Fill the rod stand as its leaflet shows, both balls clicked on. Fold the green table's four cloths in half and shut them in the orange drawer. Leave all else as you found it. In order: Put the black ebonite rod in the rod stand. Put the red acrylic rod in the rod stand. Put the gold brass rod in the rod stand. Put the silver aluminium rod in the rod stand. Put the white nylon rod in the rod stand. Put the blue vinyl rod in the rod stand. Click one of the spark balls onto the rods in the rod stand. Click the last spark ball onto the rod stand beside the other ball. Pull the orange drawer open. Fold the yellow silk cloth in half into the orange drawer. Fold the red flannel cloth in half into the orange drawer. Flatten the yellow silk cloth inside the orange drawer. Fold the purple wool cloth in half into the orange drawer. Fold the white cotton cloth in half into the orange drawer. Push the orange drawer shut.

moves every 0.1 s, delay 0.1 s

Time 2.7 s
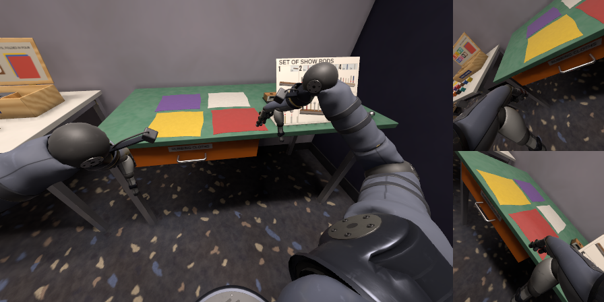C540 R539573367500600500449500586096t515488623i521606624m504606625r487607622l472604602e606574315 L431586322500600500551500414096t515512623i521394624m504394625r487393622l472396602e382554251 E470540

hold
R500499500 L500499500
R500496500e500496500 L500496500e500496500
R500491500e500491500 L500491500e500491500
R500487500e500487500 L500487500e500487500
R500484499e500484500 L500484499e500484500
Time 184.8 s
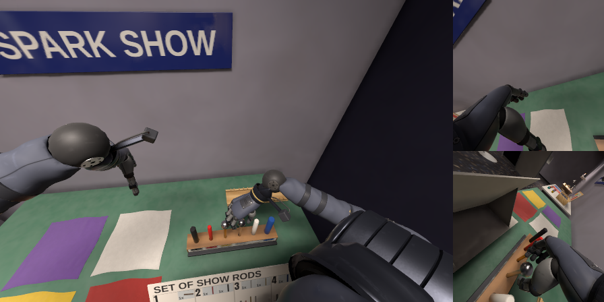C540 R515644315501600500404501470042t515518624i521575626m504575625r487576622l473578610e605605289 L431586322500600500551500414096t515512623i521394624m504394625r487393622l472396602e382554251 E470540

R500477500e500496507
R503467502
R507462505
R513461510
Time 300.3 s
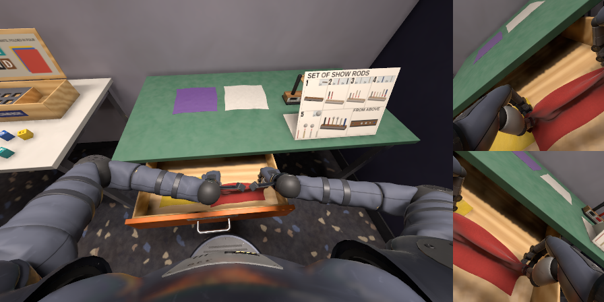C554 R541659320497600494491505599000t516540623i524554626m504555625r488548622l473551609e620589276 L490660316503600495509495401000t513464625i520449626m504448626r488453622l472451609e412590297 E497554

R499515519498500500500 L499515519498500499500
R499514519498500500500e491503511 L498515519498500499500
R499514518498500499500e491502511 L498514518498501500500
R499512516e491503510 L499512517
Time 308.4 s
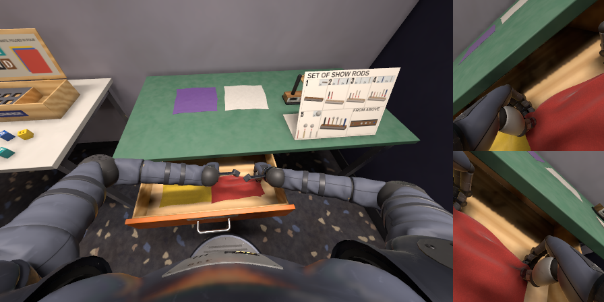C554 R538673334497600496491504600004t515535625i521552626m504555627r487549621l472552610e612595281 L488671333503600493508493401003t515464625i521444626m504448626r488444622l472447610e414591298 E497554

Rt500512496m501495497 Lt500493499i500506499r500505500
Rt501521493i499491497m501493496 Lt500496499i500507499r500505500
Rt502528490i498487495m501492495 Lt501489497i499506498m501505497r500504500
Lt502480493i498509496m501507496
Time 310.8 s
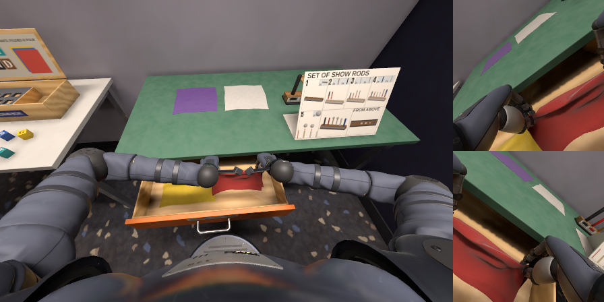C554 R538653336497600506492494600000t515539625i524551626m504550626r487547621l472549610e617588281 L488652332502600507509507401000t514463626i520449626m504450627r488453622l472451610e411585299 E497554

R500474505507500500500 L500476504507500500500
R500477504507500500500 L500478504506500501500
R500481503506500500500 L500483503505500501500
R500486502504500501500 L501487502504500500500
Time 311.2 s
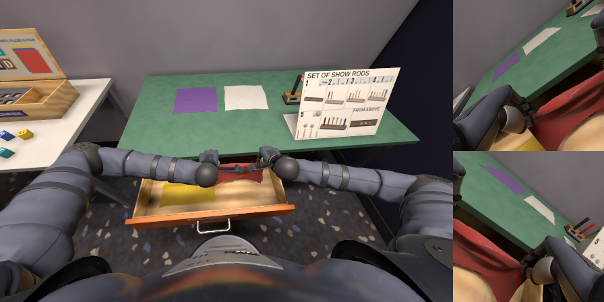C554 R538642338496599516492484598000t515539625i524551626m504550626r487547621l472549610e619585281 L488642334502599517509516402000t515463626i520449626m504450627r488453622l472451610e410581301 E497554

R501493502 L501493501502500500500
hold
R500500500
hold
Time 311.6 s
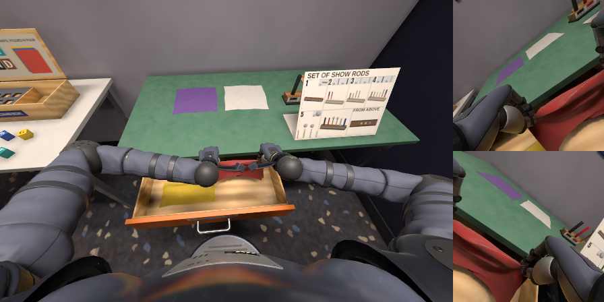C554 R539638339495598520492480598000t515539625i524551626m504550626r487547621l472549610e620584280 L488638335501598520509520402000t515463625i520449626m504450627r488453622l472451610e410580302 E497554

hold
hold
hold
hold
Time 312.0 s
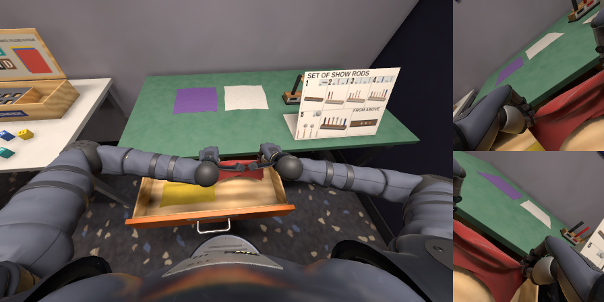C554 R539638339495598520492480598000t515539625i524551626m504550626r487547621l472549610e620584280 L488638335501598520509520402000t515463625i520449626m504450627r488453622l472451610e410580302 E497554

hold
hold
hold
hold
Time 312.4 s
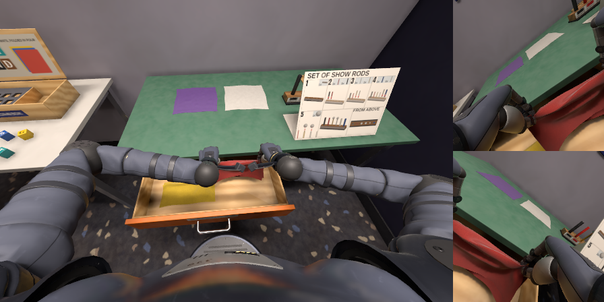C554 R539638339495598520492480598000t515539625i524551626m504550626r487547621l472549610e620584280 L488638335501598520509520402000t515463625i520449626m504450627r488453622l472451610e410580302 E497554

hold
hold
hold
hold
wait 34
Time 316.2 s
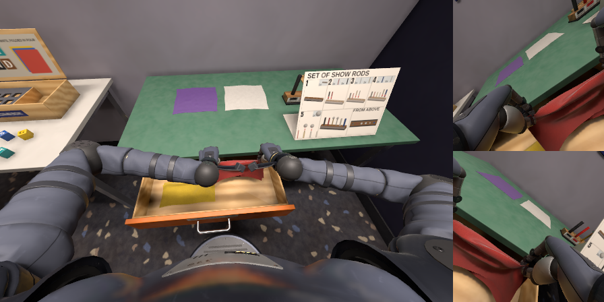C554 R539638339495598520492480598000t515539625i524551626m504550626r487547621l472549610e620584280 L488638335501598520509520402000t515463625i520449626m504450627r488453622l472451610e410580302 E497554

hold
hold
hold
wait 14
R501500493498500499500 L501500493498500500500
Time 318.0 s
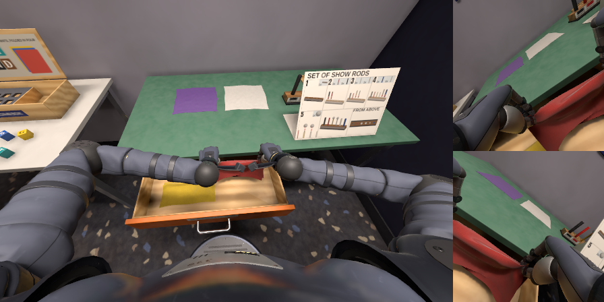C554 R539638339495598520492480598000t515539625i524551626m504550626r487547621l472549610e620584280 L488638335501598520509520402000t515463625i520449626m504450627r488453622l472451610e410580302 E497554

R502501485496500499500 L502501485496500500500
R503501478494500500500e506494496 L503501478494500499500e502501501
R504501473492500500500 L504501474493500499500
R505501472492500499500 L505501472492500500500
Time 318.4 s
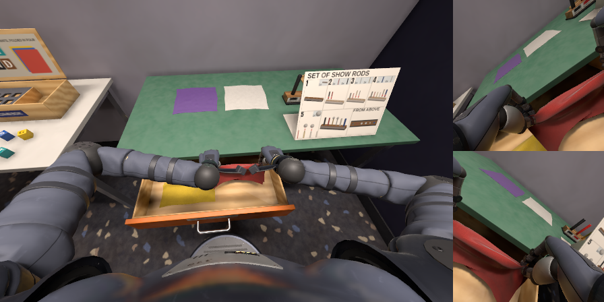C554 R539639333496599514492485599000t515539625i524551626m504550626r487547621l472549610e621583279 L489639329502599515509515401000t515463625i520449626m504450627r488453622l472451610e411581301 E497554

R504503473492499499500 L504503473492500500500
R504508480493500499500 L503508480493501499500
R502514489496500500500 L502514489495501500500
R500519503 L501519502499500500500e502505498
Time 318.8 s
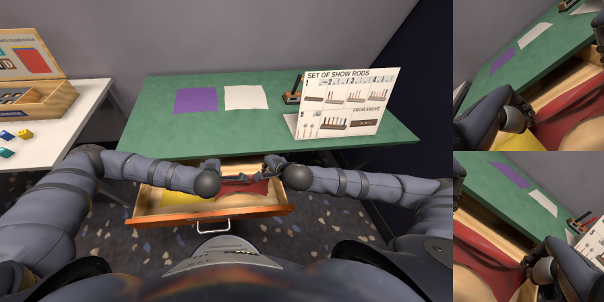C554 R541640322497600503492496600000t515539625i524551626m504550626r487547621l472549610e623582277 L491640318503600504509504400000t515463625i520449626m504450627r488453622l472451610e412584301 E497554

R499523513501500500500 L500522513502500500500e502504499
R498523518504500500500 L499524518503500500500e501505498
R499523518505500500500 L498524518505500500500
R499523517506500501500 L498523517506500500500
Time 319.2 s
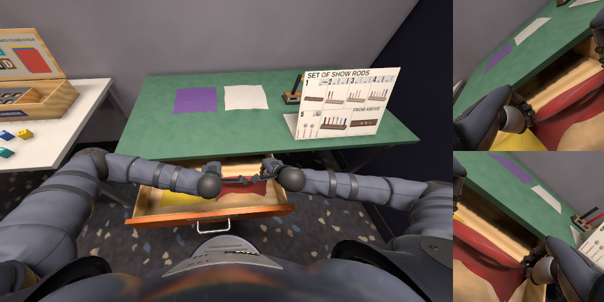C554 R541649326497600505492495600000t515539625i524551626m504550626r487547621l472549610e621585277 L491649322503600505509505400000t515463625i520449626m504450627r488453622l472451610e412586300 E497554

R499524516507500501500 L498524516507500501500
R498524516507500501500e491513501 L499524516507499501500
R499524516507501500500e490512502 L499524516507499500500
R499523515507501500500e490513501 L499522515507500500500
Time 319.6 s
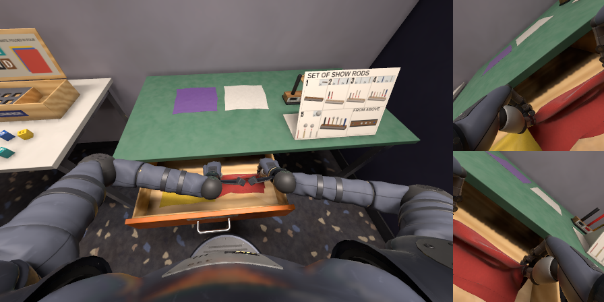C554 R540660334496599513492486599000t515539625i524551626m504550626r487547621l472549610e618591277 L490660329501599514509514401000t515463625i520449626m504450627r488453622l472451610e415591298 E497554

R499521514507500501500 L499520514507500500500
R499516511505500501500 L499517511505500500500
R499511508504500500500 L499512508504500500500e505503500
R500506505 L499506504
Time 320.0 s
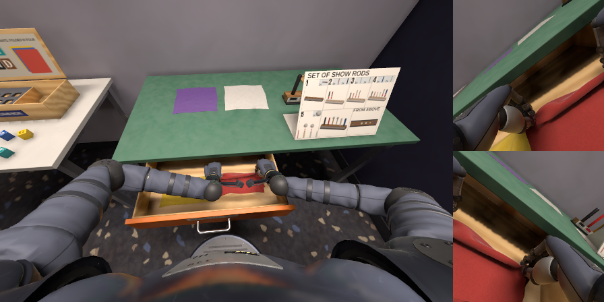C554 R540668340495597522492478597000t515539625i524551626m504550626r487547621l472549610e614596277 L490668336501597523509523403000t515463625i520449626m504450627r488453622l472451610e417595296 E497554

hold
hold
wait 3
Rt502517494i496492497m500498498r500504501l499504500 Lt502480493i500507497m501504497r499496500l499496500
Rt501502498i498504499m500508499r500511501l499510501 Lt501496497i501494500m500491500r499487501l498489501
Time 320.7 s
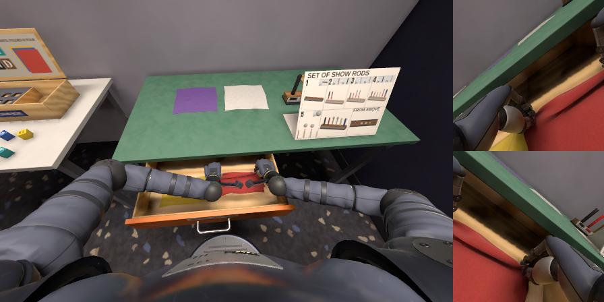C554 R540670341495597524492475597000t515539625i524551626m504550626r487547621l472549610e613597277 L490670337501597525509525404000t515463625i520449626m504450627r488453622l472451610e418595297 E497554

Rt500489500i498514500m500517501r500521502l499516500 Lt500509499i500486500m500487499r500483501l500482500
Rt501486500i499515500m500514500r500515500l501516500 Lt500512499i500486500m500485498r500484500l501486500
Ri499513500m500510500r500509499l501510499 Li500489500r501491499l501493499
Rt500495500i500505499m500503499l501506499 Li500495500m500495500l501496499
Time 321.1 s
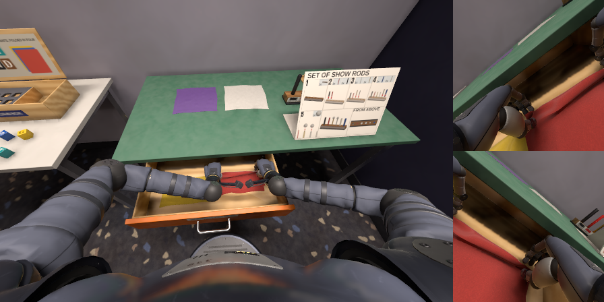C554 R540670341495597524492476597018t515531624i521563626m504565626r487565623l472564610e613597277 L490670337501597525509525404017t515469624i521437626m504437626r487436622l472434610e418595297 E497554

Lt500501500
Rl500501500 Li500501500
Li500501500
hold
hold
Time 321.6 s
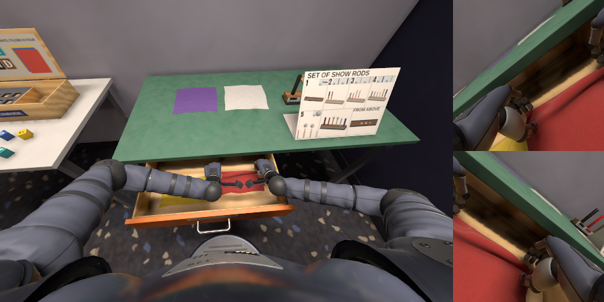C554 R540670341495597524492475597027t515526624i521567625m504568625r487568622l473570609e613597277 L490670337501597525509525404026t515474624i521433626m504432625r488432621l472431609e418595297 E497554

R500492497498500500500t500492500i500508500m500508500r500508500l500508500 L501492497498500500500t500508500i500492500m500493500r500492500l500492500
R500483493496500500500t500491500i500509500r500509500l500509500 L501483493496500500500t500509500i500491500m500491500r500491500l500491500
R501476488494500500500m500507500 L500476488493500500500m500493500
R501474483492500499500 L500474483492500499500l500497500
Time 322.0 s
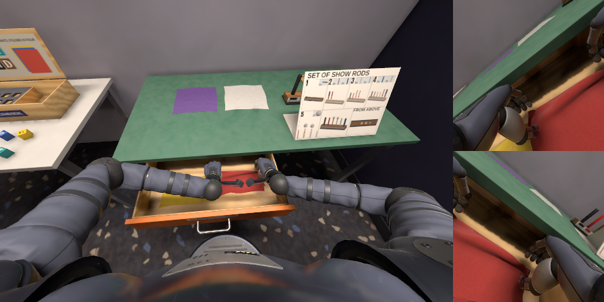C554 R540665339495598520492479598041t515519624i521575625m504575625r487575622l473578609e614595277 L490665335501598521509521403041t515481624i521425626m504425626r488425621l472423609e417594297 E497554

R501476478491500499500m500501500 L499476478492500499500e490488503
R501480475492500499500 L498480475492500500500e492490502
R501484474493499499500 L498484474493501500500e493493501
R500487475494499500500 L498487475493501499500
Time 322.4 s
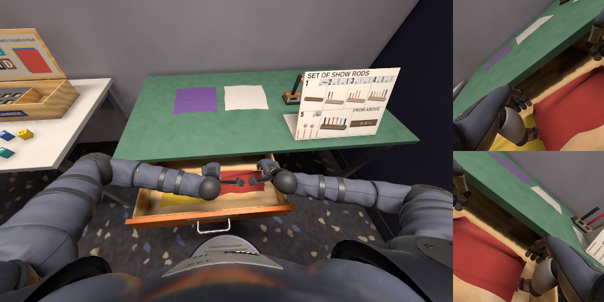C554 R541656329496600509492491599045t515517624i521576625m504577625r487577622l473579609e619590276 L489656325502600509509509401043t515482624i521424626m504424626r488424621l472421609e413589298 E497554

R501490480495500500500 L498490479495500499500
R500493485496500499500e503493502 L498493485496500500500
R500497492497500499500e502495503 L499497492
R500499498
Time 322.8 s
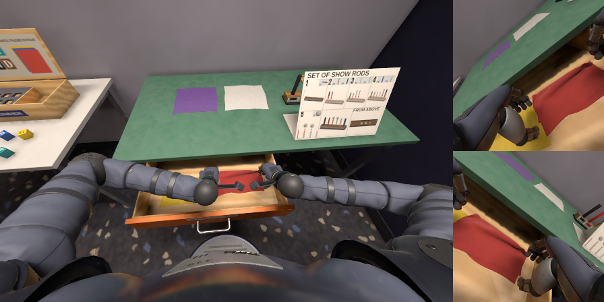C554 R541652321497600502492497600045t515517624i521576625m504577625r487577622l473579609e621586275 L489652316503600502508502400044t515482624i521424626m504424626r488424621l472421609e410588298 E497554

hold
hold
R500503503502500500500t500505500i500497500m500496500r500496500l500496500 L501504502502500500500t500495500i500505500m500505500r500504500l500505500
R500508506504500501500t500512500i500489500m500488500r500488500l500488500 L501508505504500500500t500488500i500513500m500513500r500512500l500513500
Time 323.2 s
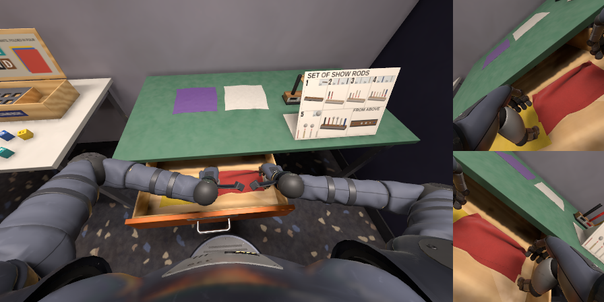C554 R541652321497600502492498600044t515517624i521576625m504576625r487577622l473579609e621586276 L489652316503600503508502400043t515482624i521424626m504424626r488424621l472421609e410588297 E497554

R500512508506500501500t500512500i500489500m500488500r500488500l500488500 L501512508505500501500t500488500i500513500m500513500r500512500l500513500
R500514510507500501500t500511500i500489500m500489500r501489500l500489500 L501514510507500501500t500489500i500507499m500506499r500511500l500507500
R500515511507500500500t500504500i500496500m500495500l500495500 L501515511508499500500t500497500i500505499m500505499r500505500l500505500e507506499
R499515511507500500500t500503500i500496500m500497500r500497500l500497500 L501515511507499500500t500498500i500503500m500503500r500503500
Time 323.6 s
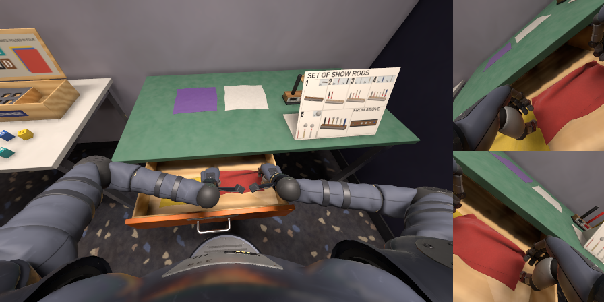C554 R541657325496599511492489599017t515531624i521563625m504563625r488563622l473564609e620589275 L489657320502599511509511401017t515469624i521437625m504436625r488438622l472434609e412591297 E497554

R499515512508500501500t500502499i500499500 L501515511507500501500i500501500m500501500
R500516511507501501500t501509497i499495499m500497499 L500516511507500501500t501492498i500504499m500502499
R500515511507501501500t500502500i499500500m500499500 L501516510507500500500t500498500i500501500m500501500
R500515510507500500500t501506498i500497499m500498499 L501516509507500500500t501493498i500504499m500502499
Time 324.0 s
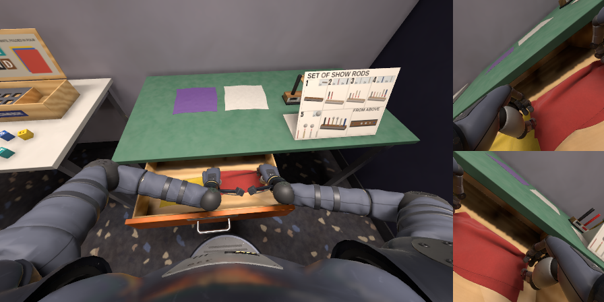C554 R540664330495598521492479597008t515536623i521560625m504560625r487561622l473563609e618593273 L489664326501598521509521403009t515465623i521441625m504439625r488439622l472437609e415594296 E497554

R500516506505500500500t499496502i500501501m500501501 L501516506t500503501i500498501m500499501
R500516503m500501500 L500515503502500500500m500500501e506506499
R500513501 L500513501e505504499
R500510500t500499500 L500509500e504503499
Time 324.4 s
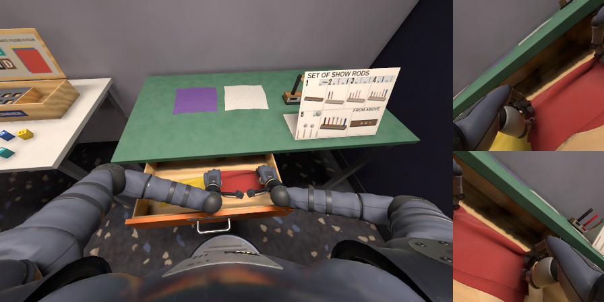C554 R541670333495596526493473596012t515533625i521561626m504560625r487561622l473563609e615597272 L490671328501596527509527404011t515466624i521440626m504439626r488439622l472437609e418597295 E497554

R500505500 L500505500
hold
hold
hold
R500500498 L498500503
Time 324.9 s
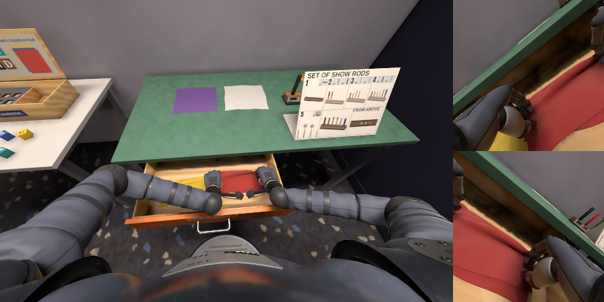C554 R540672333495596526493473596012t515534624i521561626m504560625r487561622l473563609e614599272 L490672328501596527509527404012t515467624i521440626m504440626r488439622l472437609e419598294 E497554

R499500495 L497500506t499500501
R499501494 L497500508
R499501494 L498500509t499500500
R499500494t501498501 L498500509
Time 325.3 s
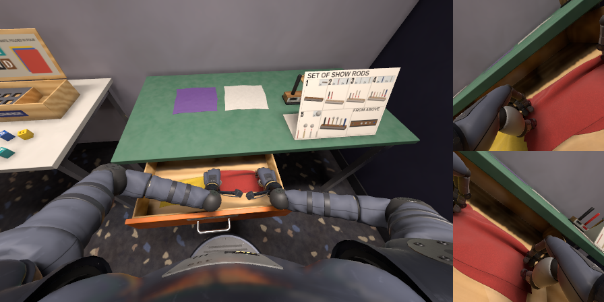C554 R540673331495596526493473596011t515534624i521561626m504560625r487561622l473563609e614599272 L489672331501596527509527404012t515467625i521440626m504440626r488439622l472437609e418598295 E497554

R499500495 L498500508
R499500497
Rt500498500
L500500500
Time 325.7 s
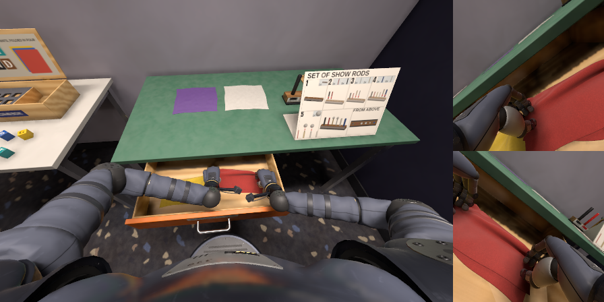C554 R540672330495596526493473596012t516534625i521561626m504560625r487561622l473563609e615599271 L488672333501596527509526404012t515467625i521440626m504440626r488439622l472437609e417597295 E497554

R500501500
hold
Lt500500499
R500500500t499498501
R500496500e502496503 L500496500
R500490500e504494504 L500490500t500500501
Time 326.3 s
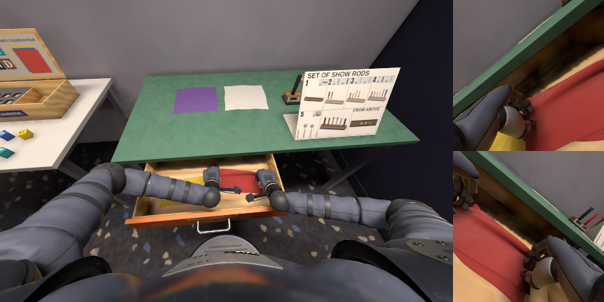C554 R540672330495596526493473596012t515534624i521561626m504560625r487561622l473563609e615599271 L488672333501596527509527404012t515467624i521440626m504440626r488439622l472437609e417597295 E497554

R500491500 L500491500
Rt500501500 L500496500
R500499500 L500499500
Rt500501499
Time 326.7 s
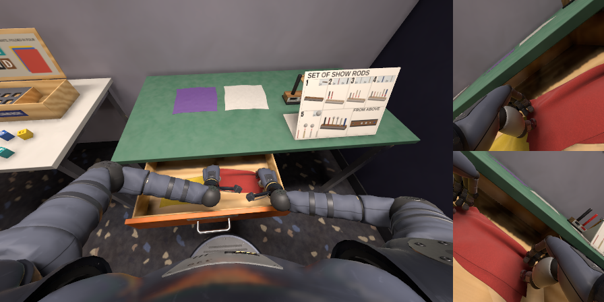C554 R540669329495596526493474596014t515532625i521561626m504560625r487561622l473563609e616598272 L488669333501596527509527404012t515467625i521440626m504440626r488439622l472437609e417596296 E497554

Rt500499499i500501499m500502500r500502500l500502500 Lt500501500i500499500m500498500r500498500l501498500
R500499500500500499500t500490500i500510500m500510501r500509500l500509500 L500500499500500499500t500510500i500490500m500490500r500491500l500491500
R500499500499500497500t500484500i500516500m500513500r500512500l500511500 L500499498499500498500t500516500i500484500m500485500r500488500l501487500
R499499500498500495500t500487500m500513500l500511500 L499498497498500497500i500487500m500487500r500490500l500488500
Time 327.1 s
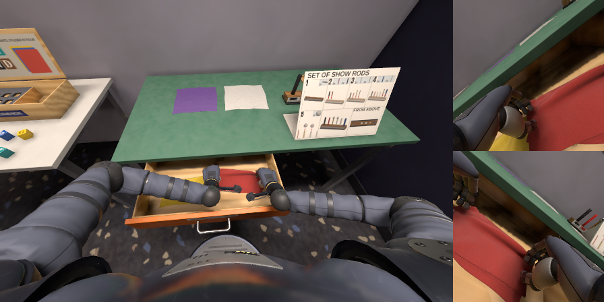C554 R540669329496596526492474596025t515527625i521567625m504567625r487567622l473568609e616597272 L488669333502596527509526404023t515472625i521434626m504434626r488434622l472432609e416596296 E497554

R500499500497500494500m500507500r500508500l500508500 L498497497497500496500r500492500l500492500
R500498499497500493500 L498497496497500496500
R501498499498500493500 L500498495497500495500
R501499500498500493500 L500500494e495497499
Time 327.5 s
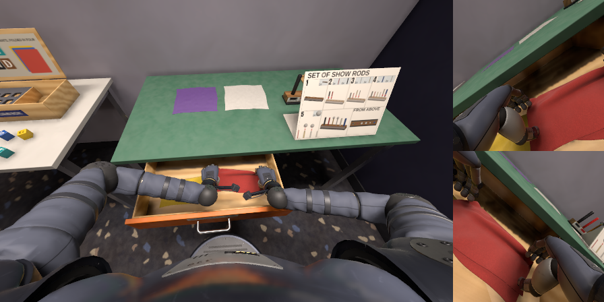C554 R540669329505597522490478597044t515517624i521577625m504576625r487576622l473578609e614598274 L488668331507597523510522403044t514483625i521424626m504424626r488424622l472421609e413595295 E497554

R500499500497501493500 L499502492499500498500
R501499500497501493500 L500502491
R502500500497500494500 L500503491
R504502500498500496500 L501503492
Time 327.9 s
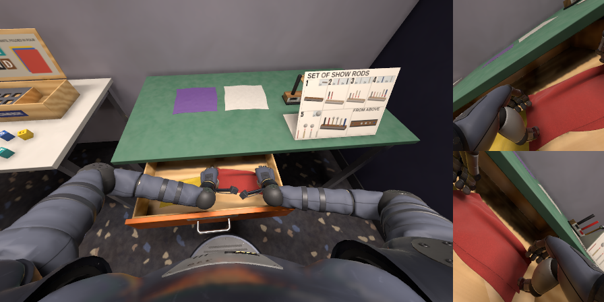C554 R541669329515597519489483598044t515517624i521577625m504576625r487577622l473578609e612599276 L488669328510597521511520403044t514483625i521424626m504424626r488423622l472421609e412595294 E497554

R506505499499500497500 L500504492
R507506499 L500503493
R505505499 L500502495
R503502500 L500501497
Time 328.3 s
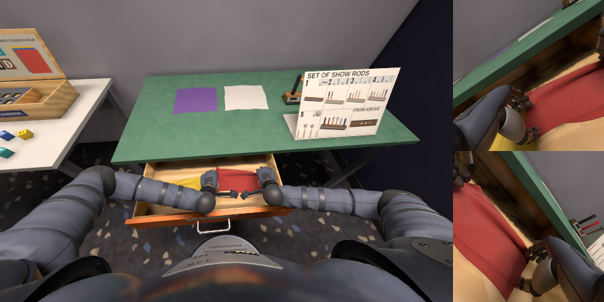C554 R544671329518597517488485598044t515517624i521577625m504576625r487577622l473578609e611599277 L488670325510597521511520403044t514483625i521424626m504424626r488423622l472421609e412597292 E497554

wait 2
R500500500
hold
R501501499 L500501500
R502503498 L501503501
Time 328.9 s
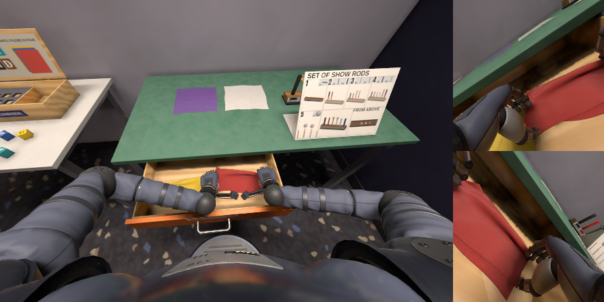C554 R544671329518597517488485598044t515517624i521577625m504576625r487577622l473578609e612599276 L488671324510597521511520403044t514483625i521424626m504424626r488423622l472421609e412597292 E497554

R502504498 L501504500
R502504499 L501504500
R501503500 L500503500
R500502500
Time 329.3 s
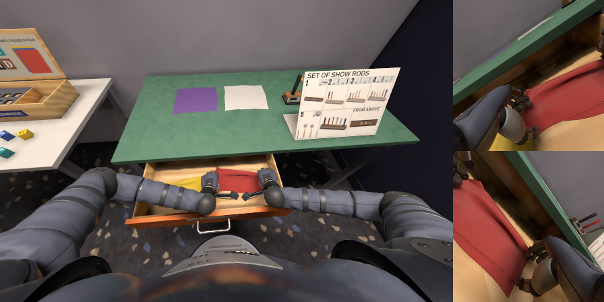C554 R545672328518597517488485598044t515517624i521577625m504576625r487577622l473578609e612599276 L489672325510597521511520403044t514483625i521424626m504424626r488423622l472421609e412598292 E497554

Lt501500500
hold
Rt501500500
R501501498 L500501502
R501501495 L499501506
R501501492 L499501508e501496504
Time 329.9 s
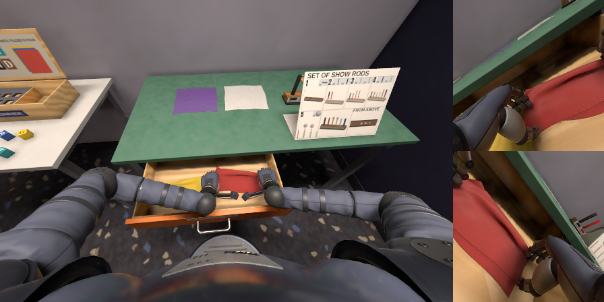C554 R545672328518597517488485598044t515518624i521577625m504576625r487577622l473578609e612599276 L488672325510597521511520403043t515482625i521424626m504424626r488423622l472421609e412598292 E497554

R501501492 L499501508500500500500
R501501492t501498501 L499501508t500501500
R501501492 L499501508t500501500
R501501492t501497501e501499499 L499501508t500501499
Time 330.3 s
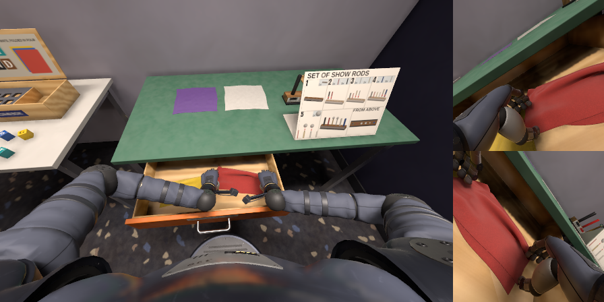C554 R545672325518597517488485598042t515519624i521577625m504576625r487577622l473578609e613599274 L488672328510597521511520403044t515483625i521424626m504424626r488423622l472421609e413596293 E497554

R501501493t500496500e501499500 L499501508
R500502495 L499501506
Rt500495500 Lt499499500
R500501499
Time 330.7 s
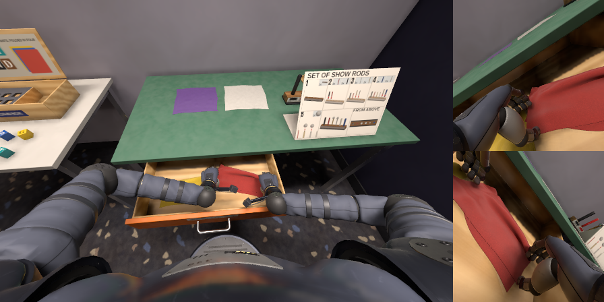C554 R546672322518597517488485598042t516519624i521577625m504576625r487577622l473578609e614599274 L488672331510597521511519403045t516484624i521424626m504424626r488423622l472421609e413596294 E497554

Rt500495500
Rt499495500 Lt498498501
L500501500500501501500t498496501i500505500m500505500r500504500l500504500
L500501499500504502500t499495500i500506499m500506499r500505500
Rt499496501 L501501498500508503500t499495500i500506500m500506500r500505500l500505500
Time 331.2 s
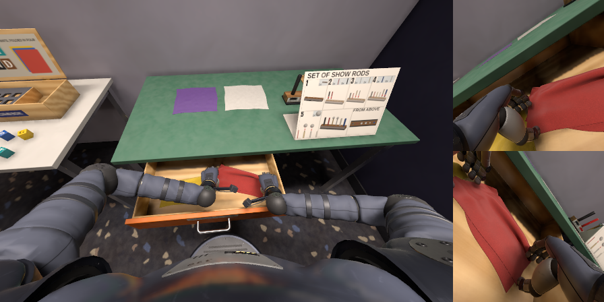C554 R546672322518597517488485598044t516517624i521577625m504576625r487577622l473578609e614599274 L488672331510597521510520402043t516483625i521425626m504425626r488424622l472422609e413596294 E497554

L501502497501510504500t498495500i500504500m500504500r500505500l500505500
L502501497501510504500t498496500r500503500
Rt499497500 L502501496500510504500t498497499r500507500l500507500e500492505
L502502496500510504500t499492498i500505499m500503499r500507500l500507500
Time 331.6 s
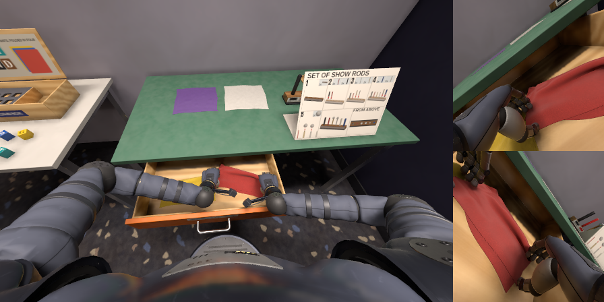C554 R546672322518597517488485598045t515517625i521577625m504576625r487577622l473578609e614599274 L489672330508598520497520402030t517476625i521432625m504431625r488431622l472429609e412594295 E497554

L501501498t498500500i500500499m500500499r500499500l500499500
L500500499500502501500i500499500m500499500
Lt498504501
Lt498503501
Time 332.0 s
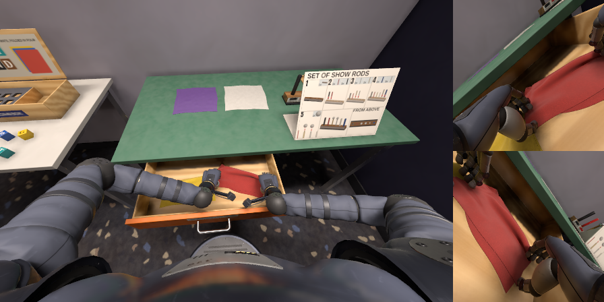C554 R546673322518597517489485598045t515517624i521577625m504576625r487577622l473578609e614599274 L489673329506598519488520403025t516473624i521433625m504432625r488433622l472431609e412592296 E497554

Rt499498500
L500501500499500500500t497503500
L501502501495501501500t497503500
L501502502492502503500
L501502502491503503500
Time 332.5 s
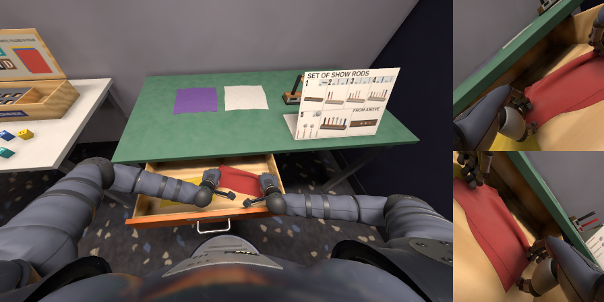C554 R546673322518597517489485598045t515517624i521577625m504576625r487577622l473578609e614599274 L489673329505599516487517402027t515474624i521432625m504431625r488431622l472429609e412591297 E497554

L501502502492502502500t498503501
hold
Rt499498501 Lt499503501
hold
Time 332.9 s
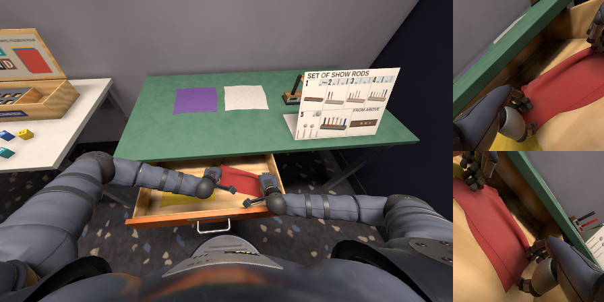C554 R546673322518597517489485598045t515517624i521577625m504576625r487577622l473578609e613599274 L489673329503600506484506401028t514474625i521432625m504431625r488431622l472429609e413588299 E497554

Rt499499500
Lt500495500i500504500m500505500r500505500l500505500
Lt500494500
Lt500493499i500504500m500505500r500505500l501506500
Lt500494499i500504500m500505500r500505500l501506500
